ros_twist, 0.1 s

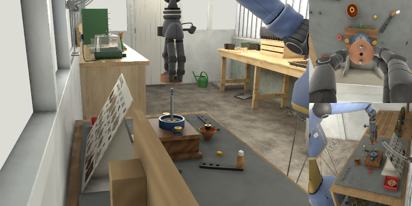R 785 -94 305, 0 0 -100, 13 99 0, 69, tips 0 -45 182, 15 46 183, -15 46 183. Base. Camera 1203 887 487, -33 -91 -27, -94 34 -1

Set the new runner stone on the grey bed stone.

twist: {linear: {x: 0.002, y: 0.003, z: -0.047}, angular: {x: 0.02, y: -0.02, z: -0.04}}
gripper: {position: 0.054}
thumb: {thumb_x: 0.000, thumb_y: 0.000, thumb_z: 0.000}
index: {index_x: 0.000, index_y: 0.000, index_z: 0.000}
middle: {middle_x: 0.000, middle_y: 0.000, middle_z: 0.000}
cmd_vel: {linear: {x: 0.000, y: 0.000}, angular: {z: 0.00}}
